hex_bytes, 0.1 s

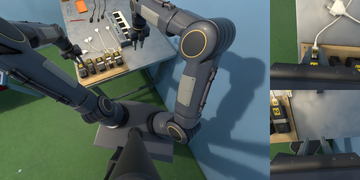R 21 439 465, 0 100 0, 92 0 40, 34. L -398 536 425, 0 100 1, 92 -1 39, 19. Camera 571, 0 93 36, 100 0 0

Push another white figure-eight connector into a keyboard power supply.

7FF800800800800800B168077FB808800800800FFD
